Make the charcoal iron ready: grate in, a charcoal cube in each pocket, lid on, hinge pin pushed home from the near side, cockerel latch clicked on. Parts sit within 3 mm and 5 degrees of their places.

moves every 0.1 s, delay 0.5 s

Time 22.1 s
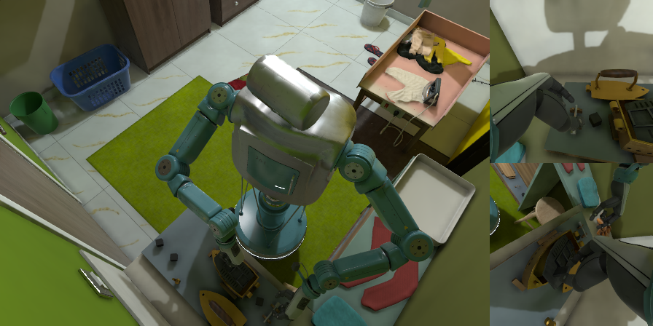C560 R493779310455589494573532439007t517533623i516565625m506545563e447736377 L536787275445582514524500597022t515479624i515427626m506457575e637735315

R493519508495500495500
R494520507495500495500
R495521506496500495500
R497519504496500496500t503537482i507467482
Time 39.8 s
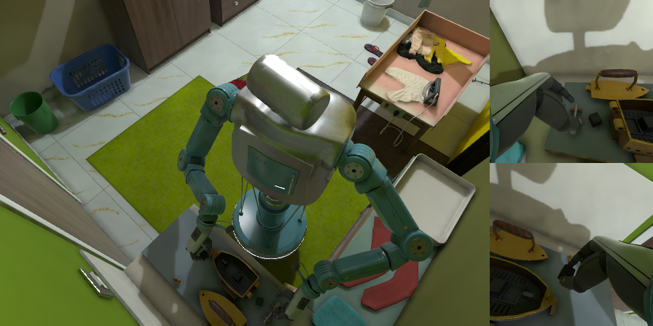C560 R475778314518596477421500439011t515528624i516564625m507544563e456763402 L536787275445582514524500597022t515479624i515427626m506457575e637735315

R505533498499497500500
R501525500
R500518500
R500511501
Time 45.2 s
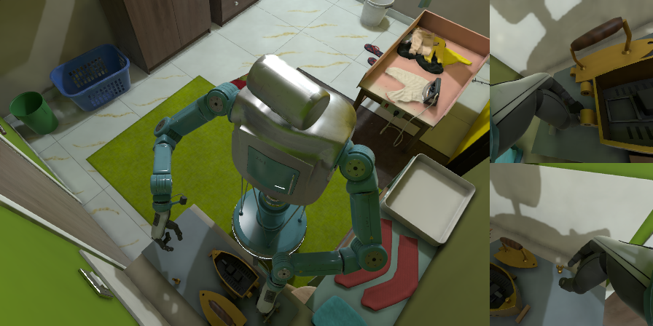C560 R447770323544584468440500420017t515525624i515570626m506543574e433750429 L523805279487599504525500597011t516473624i515437625m506457572e609750311

L494446505501508500500e497479486
L494447506501508500500
L493447507500508500500m500500497
L491450510500508499500
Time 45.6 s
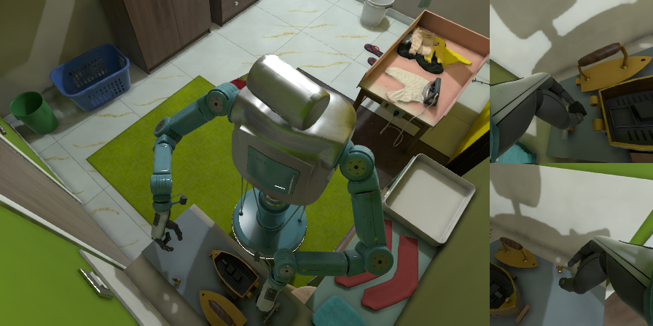C560 R447770323544584468440500420017t515525624i515570626m506543574e433750429 L523790279487599504530500595011t515472624i515437625m506456569e610745307

L489459512500507499500
L488473512500505500500m500499498
L488494513501505500500
L488517513501505500500
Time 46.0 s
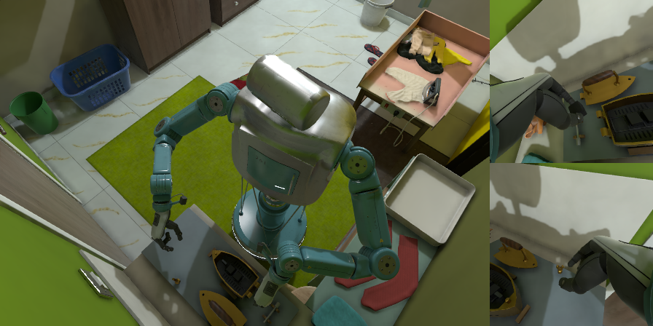C560 R447770323544584468440500420017t515525624i515570626m506543574e433750429 L520767282487599506541500591011t516472624i515437625m506456566e609736301

L489536512500506500500
L491547510500508500500e505518509
L493552508500508501500e508518511
L494554506500508501500e507519512
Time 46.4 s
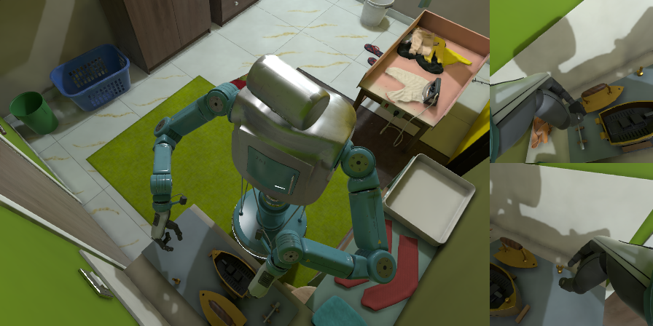C560 R447770323544584468440500420017t515525624i515570626m506543574e433750429 L516753287488599506549500587011t516472624i515437625m506456563e603730297

L495553505500507500500e505518512
L496551505500507500500
L498544503500505500500
L499535501
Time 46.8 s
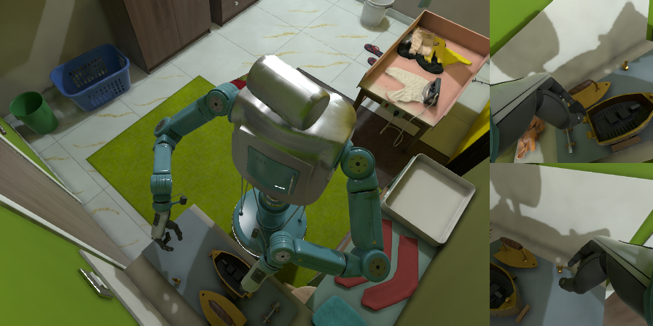C560 R447770323544584468440500420017t515525624i515570626m506543574e433750429 L511768292489599508558499582011t516472624i515437625m506455563e602736300

L500525500500501501500
L500517500
L501511500
hold
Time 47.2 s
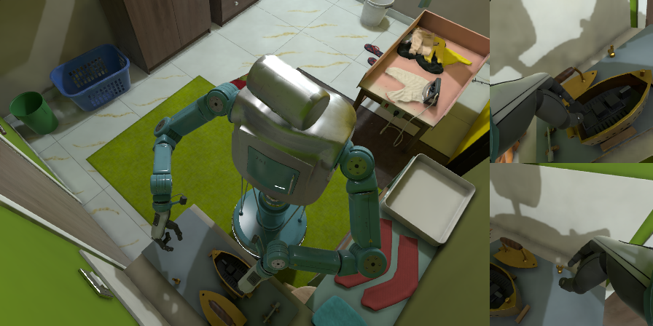C560 R447770323544584468440500420017t515525624i515570626m506543574e433750429 L509792294490599510566499575011t516472624i515437625m506455563e604745306

L500501500
hold
hold
Rt500498501i500502500m500500501
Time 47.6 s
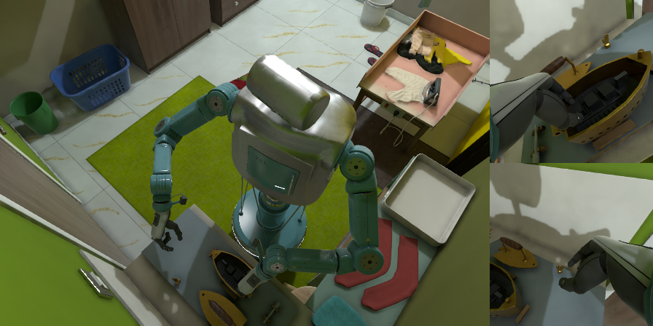C560 R447770323544584468440500420017t515525624i515570626m506543574e433750429 L509800294490599510567500574011t516472624i515437625m506455563e605748308

Rt500491502i501511502m499501512
Rt500478502i502522501m499511532
Rt500470499i504527499m499540547
Rt500471497i507525497m500561539
Rm501547520
Ri505508498m501530503
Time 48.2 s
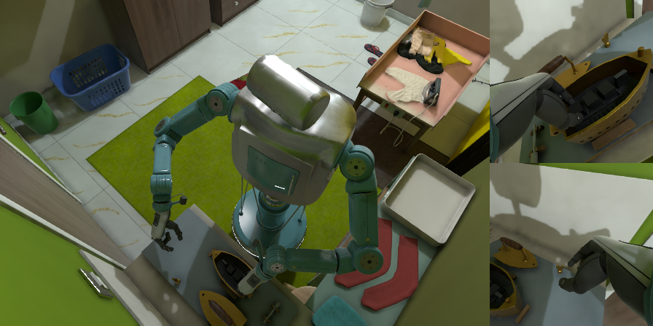C560 R447770323544584468440500420018t515524624i515571626m506543575e433750429 L509800294490599510567500574011t515472624i515437625m506455563e605748308

Rm501511499
hold
Ri500501500
Rm500501500
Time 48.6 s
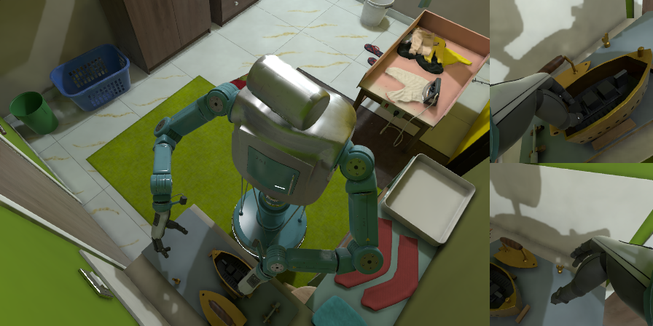C560 R447770323544584468440500420086t515493624i521601625m505587625e433750429 L509800294490599510567500574011t515472624i515437625m506455563e605748308

hold
Lt500486496i502513496
Lt500494499i501506499
Lt500501500i500499500
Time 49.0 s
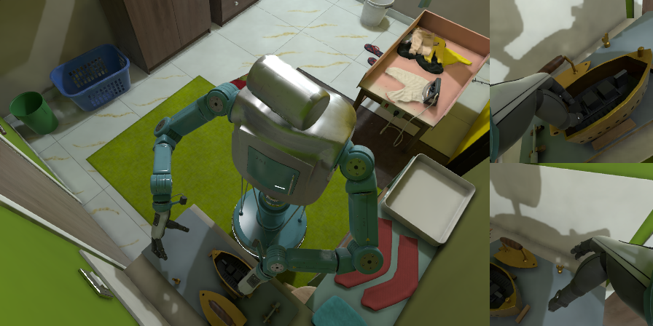C560 R447770323544584468440500420096t515487623i524606624m506605625e433750429 L509800294490599510567500574011t515472624i515437625m506455563e605748308

hold
Lt500502500i500499500
Lt500502500i500498500
hold
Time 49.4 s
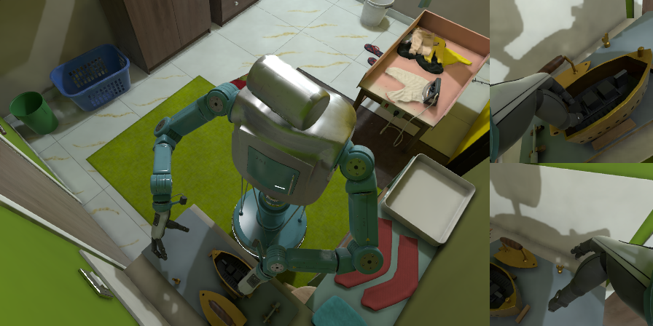C560 R447770323544584468440500420096t515487623i524606624m506606625e433750429 L509800294490599510567500574011t515472624i515437625m506455563e605748308

hold
Rt500506501i500499500m500499500 Li500498500m500501504
R505497493t500511501i500493501m500493500 L500492500499502500500m500502507
R512494482500501499500t500516501i500488501m500488500 L501482500499505501500i500498500m500502508
R520493471499502499500t500514501i500486501m500488500 L503476499498509503500m500500505
R525494463498502499500t500513500i500488500m500488500 L507477499496514505500m500499504
R527497460498502498500t500513500i500488500m500488500 L510480500495518506500m500499504e524480493
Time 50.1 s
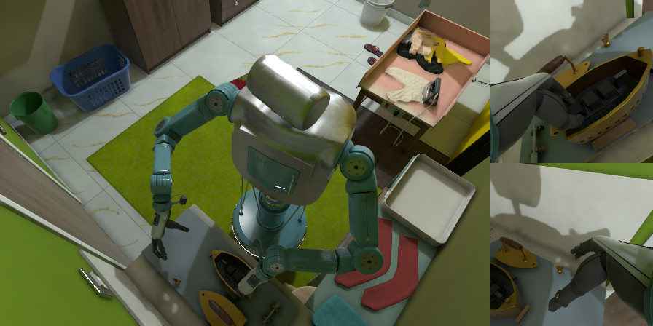C560 R447770323544584468440500420096t515487623i524606624m506606625e433750429 L509800294490599510567500574016t515475624i515433625m506455563e605748308

R528500458498502498500t500511500i500489500m500488500 L512482500495519506500m500500502e526478493
R528503458499502499500t500505500i500488500m500488500 L514484499495518506500m500500502
R528506459499502499500t500503500i500495500m500495500 L515486499495518505500
R528509460498503498500t500502500i500495500m500495500 L516487498495518505500
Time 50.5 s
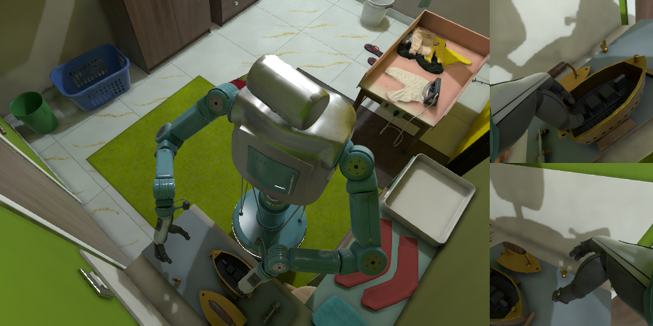C560 R453768314544583466439500421074t515504624i524592626m506594625e437753416 L510793294488599508574504567016t515475624i515431625m507457571e609744306

R528512461498503498500t500503500m500496500 L517488499495518505500
R528516462498502498500t501500500i500499500m500499500 L518490499494518505500
R527519465498502498500t501505499i500496499m500497499 L518491498494518505500
R521520473498502499500t500499500i500499500m501500500 L517492497493518505500
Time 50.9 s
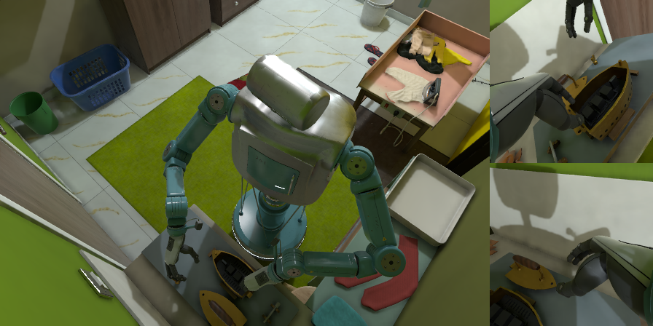C560 R464768299545581464437500422051t515515624i524580626m506582625e444755403 L514787294482598504587514548017t515476624i515431625m507457573e617737304

R515517482t500506500i500497500m500497500 L518493497493518504500
R508512491499501499500t499500500i500501500m500500501 L518494497493518504500
Ri500501500 L518495497492518504500
Rt500498500 L518495497492518504500
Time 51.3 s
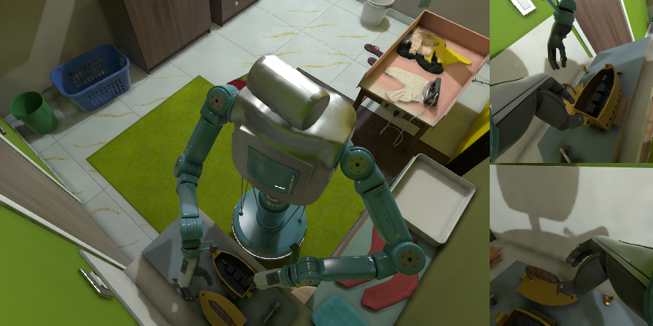C560 R476772282546579461435501424044t515517624i524576626m506576625e456756389 L521781293476597502595523522017t515476624i515431625m507457574e627728304

L519496497492518504500
L518496496491518504500
L518498495491518504500
L519499495491517504500
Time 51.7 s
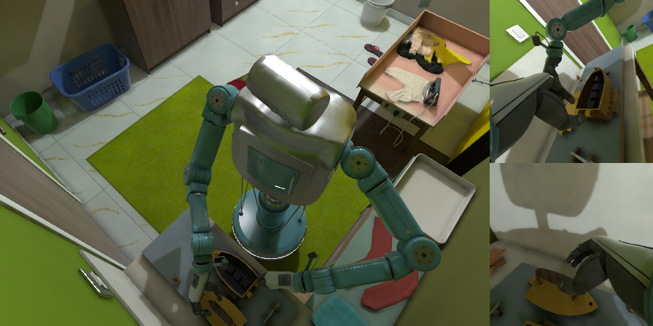C560 R483779274547578459434500425039t515520624i524574625m506575625e464756383 L529778292470595499595530495017t515476624i515431625m507457574e633720305

L519500495490517503500
L519500494490517503500
L519501493490517503500
L520503492489517503500
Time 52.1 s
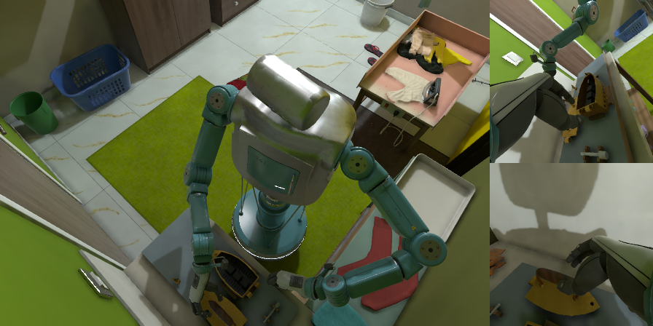C560 R483779274547578458433501425042t515518624i524575625m506575626e464756383 L536776290463593496588533467017t515476624i515431625m507457574e638721308

L520504492489517503500
L519505492489516502500
L519506491489516502500
L517506491490514502500
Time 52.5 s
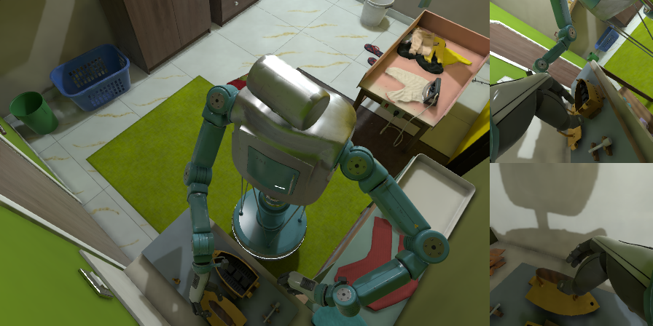C560 R483779274547578458433501425042t515518624i524575625m506575626e464756383 L544776288457590493576531442017t515476624i515431625m507457574e640721310

L514506493492511501500
L509504495495507500500
L504502498497503500500
hold
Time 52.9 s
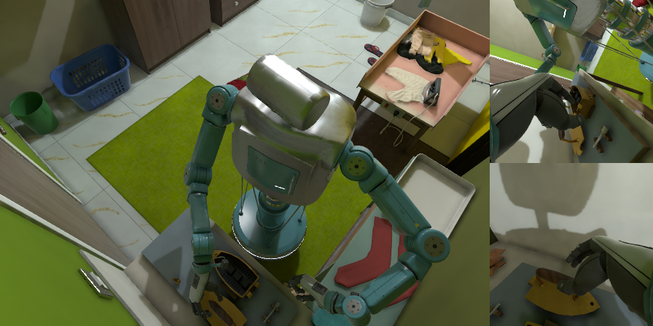C560 R483780274547578458433501425042t515518624i524575625m506575626e464756383 L552777284451587490558523422017t515476624i515431625m507457574e640721310

hold
hold
Lt500502501i500497501m499500502
Lt500511502i500487502m499499515
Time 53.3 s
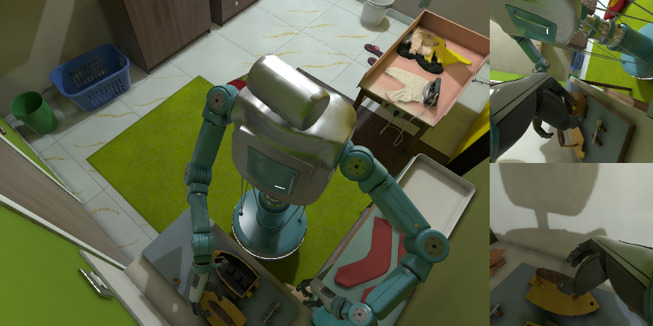C560 R483780274547578458433501425042t515518624i524575625m506575626e464756383 L558779281448584488543515411017t515476624i515431625m507457574e640721310

Lt500524501i505474501m498482538
Lt500531499i505472499m499451548
Lt500527497i508476497m499439535
Lm502459515
Lm502476501
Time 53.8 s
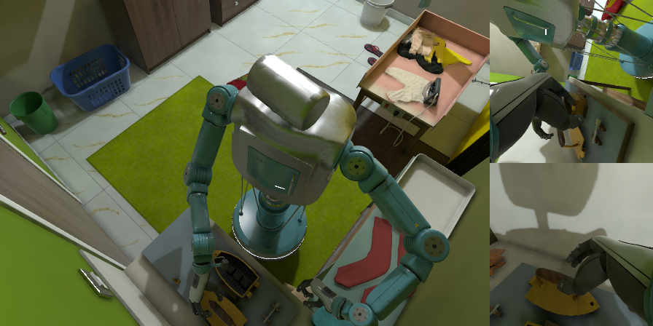C560 R483780274547578458433501425042t515518624i524575625m506575626e464756383 L558779281448584488543514411017t515476624i515430626m506457574e640721310

hold
Lt500498501i500503501m500498500
R504506497e501498498 Lt500490501i500508501m500509500
R509514493500500501500 Lt500488501i500514501m500511500
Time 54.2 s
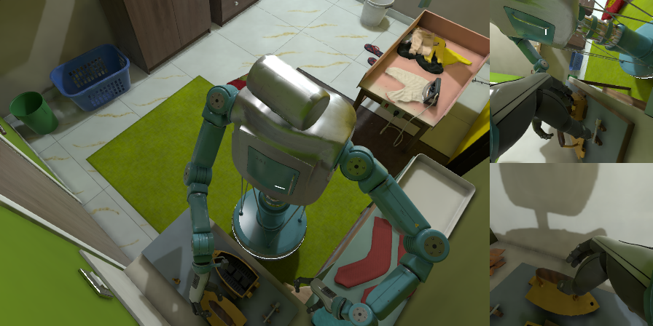C560 R483780274547578458433501425042t515518624i524575625m506575626e464756383 L558779281448584488543513411082t515505625i520400626m504418624e640721310

R511518490 Lt500487501i500512500m500511500
R510518490t500501500m500499500 Li500511500m500511500
R509515492t500503500i500499500m500498499 Li500511500m500512500
R507512494t501510499i500496500m500495499e505498495 Lt500498498i500512500m500512500
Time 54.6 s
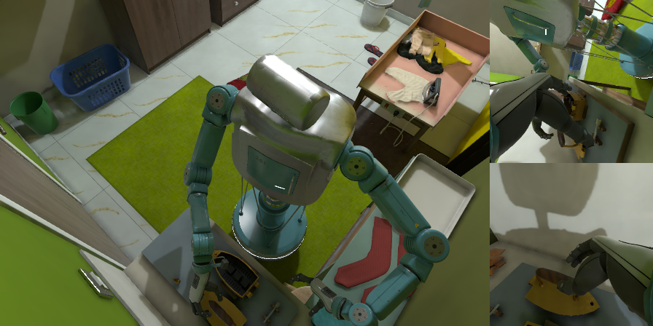C560 R483780274547578458433501425042t515518624i524575625m506575626e464756383 L558779281448584488543513411096t515512623i524395624m506395626e640721310

R504507497t500503500i500499500m500498500e500498497 Lt500493499i500511500m500512500
Rt500510498i500495499m500494499e499499499 Lt500491500i500512500m500512500
R500500500t499497500i500499500m500501500 Lt500490500i500512500m500513500
R500500500i500501500m500500501 Lt500489500i500512500m500513500
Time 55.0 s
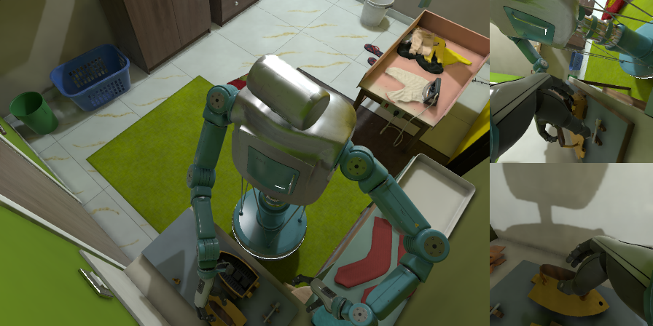C560 R487786270546578459433500425042t515518624i524575625m506575626e468755381 L558779281448584488543514411073t515497626i523410625m506409626e640721310

Rt500496501i500497501m500496501 Lt500490500i500506500m500506500
Rm500496500 Lt500489500i500505500m500505500
Rm500494499 Lt500489500
Rt500499500i500494500m500494500 Lt500497499i500504499m500503499
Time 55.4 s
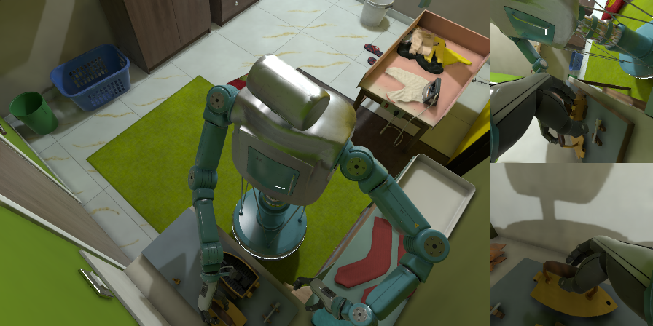C560 R489789269546578458433500425032t516525624i524572625m506571625e469755379 L558779281448584488543514411052t515491625i523424626m506424626e640721310

Ri500494500 Lt501491497i500506498m500506497
Ri500496500m500501500 Lt500497500i500499500m500500499
R501500500t500507499i500497498m500498498 Lt501492499i500502500m500502499
Rt501515497i499494497m500495497 Lt501487497i499504499m500504499
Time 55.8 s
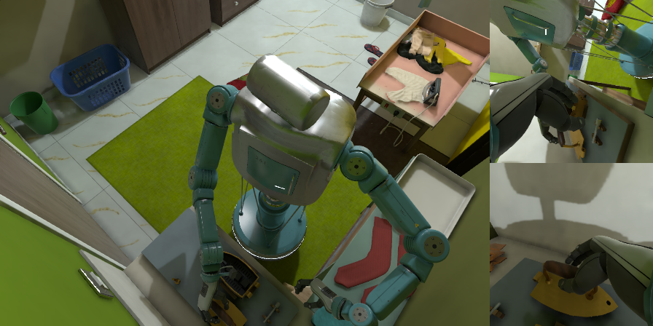C560 R489789269546578458433500425031t515522624i524569626m506567625e470755379 L558779281448584488543513411028t515478625i524435626m506435626e640721310

Rt502522494i498490496m500491496 Lt500501500i500498500m500498501
R501500500499500500500t502519495i498489497m499490497 Lt499504501
Ri498488497m499490496
R500499500t502518495
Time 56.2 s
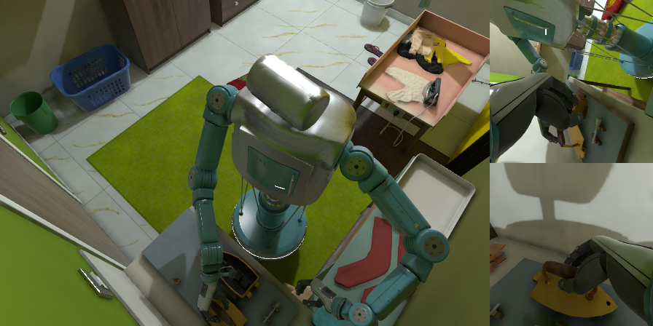C560 R489789269546578458433500426029t515521624i524566626m506565626e470755379 L558779281448584488543514411017t515470624i524438625m506439624e640721310

hold
hold
R500487500 L490507495504502497500e483506490
R500474502 L480515490507504493500
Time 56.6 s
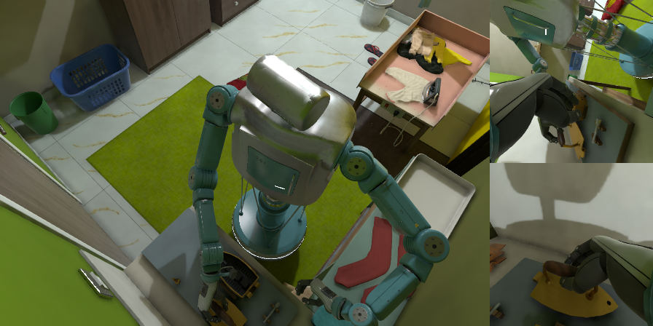C560 R489790269546578458433500426022t515527623i524565625m506564624e470755379 L558779281448584488543514411014t516467623i523438625m506438625e640721310

R502459507 L474524487510505491500
R504453518500501499500 L475529489511505490500
R510454530e488505512 L480527492509504491500
R513461541501501499500e486508517 L486521494506503493500
R516472549501501500500e481507521 L493512497503502496500
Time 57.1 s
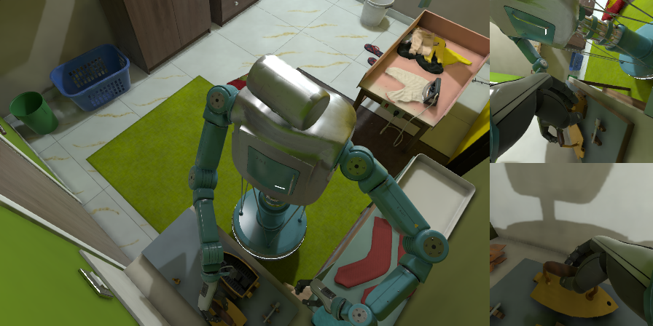C560 R489789269546578458433500426022t514527624i523564625m506563625e470755379 L557780281449585490542515411019t515470624i524436625m506436625e638722309

R517481552501501500500e483509523
R516495549501501499500e491513526
R514505542e497515527
R509511526e499511521 L500500500
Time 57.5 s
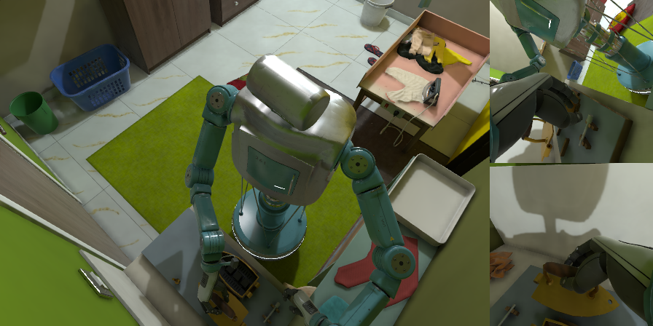C560 R492770278546578457432500426022t514527624i523564625m506563625e464756384 L547793276461592508538524411019t515470624i524436625m506436625e612732300

R504513512e500507513
R501511503e500504507
R500509501e501502505
R500504500e500500502
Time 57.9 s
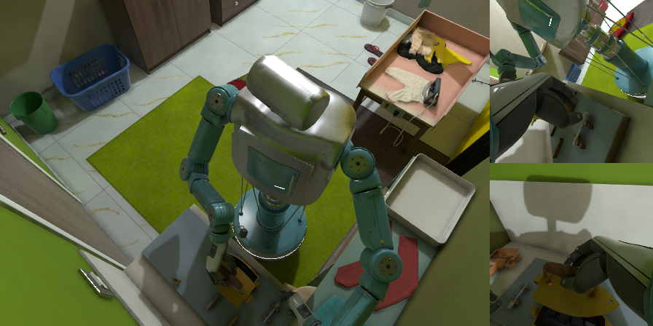C560 R498764298546578457431501428022t514527624i523564625m506563625e460761395 L546794276463592510537524410019t515470624i524436625m506436625e610732299

hold
Rt505519495
hold
hold
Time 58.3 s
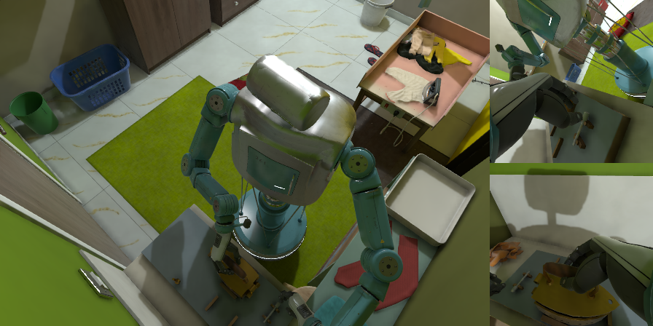C560 R500769303546578457431502428022t514527624i523564625m506563625e460763398 L546795276463593510537524410019t515470624i524436625m506436625e610732299

R500502500
R501506500500499500500
R501509500
R500508500
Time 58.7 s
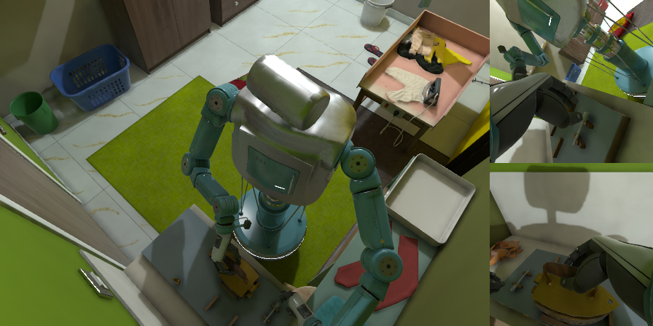C560 R500771303546578458431502428022t514527624i523564625m506563625e460764399 L546795276463592510537524410019t515470624i524436625m506436625e610732299

R500505501
Rt502520494m500492497
R499504501
hold
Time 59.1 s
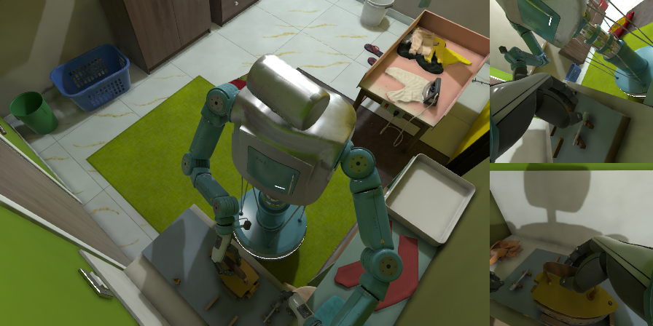C560 R500773303546578458431502427022t515527624i523564625m506563625e460764400 L546795276463592510537524410019t515470624i524436625m506436625e610732299

R498504501501500500500
hold
hold
R497500502500498500500
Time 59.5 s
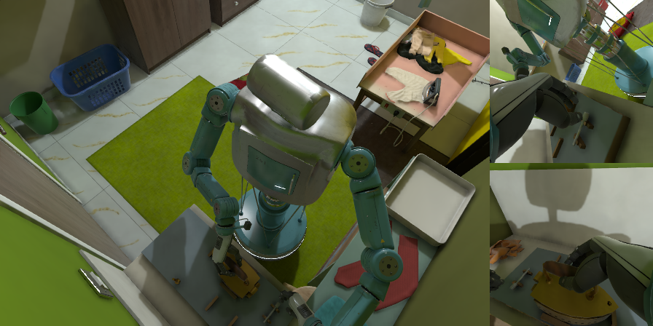C560 R500774302547577457432501427022t516526624i524564625m506562624e461764400 L546795276463592510537524410019t515470624i524436625m506436625e610732299

R496498502500495500500
R497501501501496501500
R499505500501498502500
R501503500
R501501501501500501500
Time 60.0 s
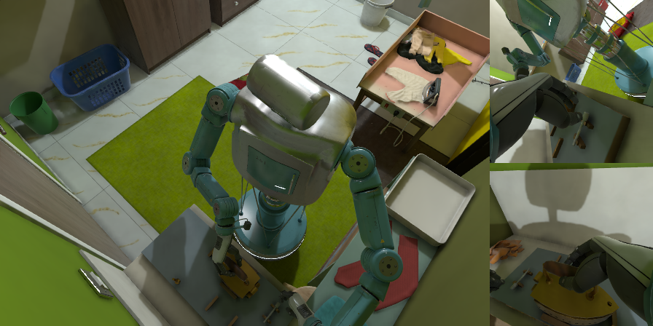C560 R500774302547577457432501427022t516527624i524564625m506562624e460764401 L546795276463592510537524410019t515470624i524436625m506436625e610732299

R500500501
hold
hold
R501499499501502499500
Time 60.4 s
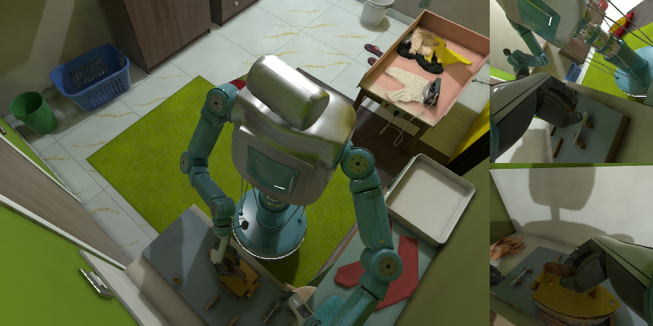C560 R499775303548578460436501424022t514527624i523564625m506563625e458764401 L546795276463593510537524410019t515470624i524436625m506436625e610732299

R502499498501503499500
R502500499499502498500
R500501501498501497500
R498501502498500498500
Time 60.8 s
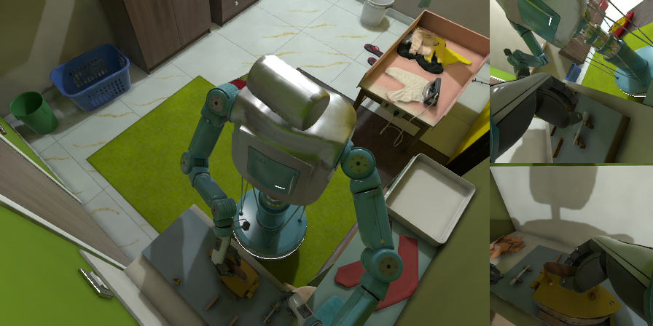C560 R500775303547579461436501424022t515527624i523564625m506563625e459764401 L546795276463592510537524410019t515470624i524436625m506436625e610732299

hold
hold
R499501500499501499500
R499502500499501497500
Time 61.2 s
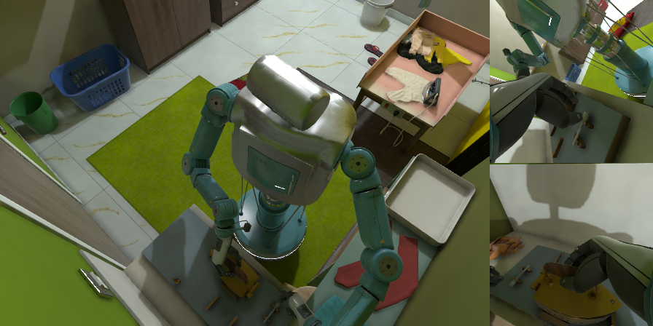C560 R500776302547578460433502425022t514527624i523564625m506563625e460764400 L546795276463592510537524410019t515470624i524436625m506436625e610732299

R499502500499501498500
R500499500
hold
hold
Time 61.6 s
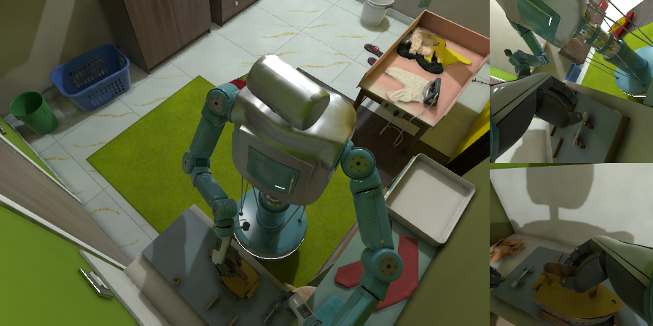C560 R500776302549577458434502425022t515527624i523564625m506563625e460765402 L546795276463592510537524410019t515470624i524436625m506436625e610732299

R501500499
R501502499
hold
hold
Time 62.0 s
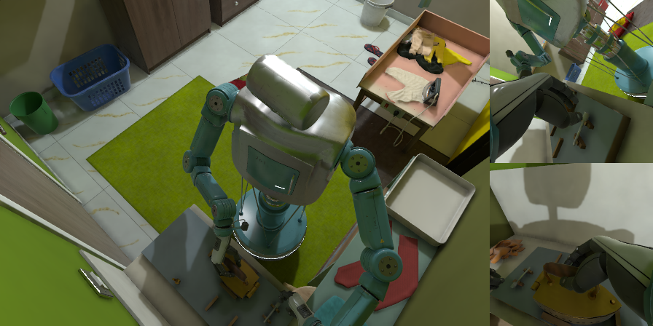C560 R500777302550575457433502426022t514527624i523564625m506563625e461766403 L546795276463592510537524410019t515470624i524436625m506436625e610732299

hold
hold
L496511501
L493521502
L492524502
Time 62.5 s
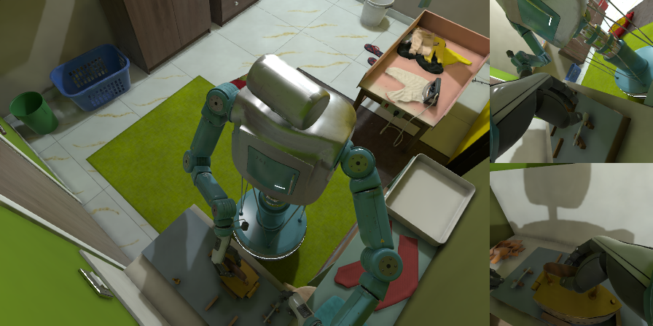C560 R500777302550575456432502426022t514527624i523564625m506562625e461766403 L546794276463593509537524410019t515470624i524436625m506436625e610732299

L493520501t500499500i500502500m500501500
L494516501t500496500i500501500
L495512501t500499500
Lt500496499i500501499m500502499
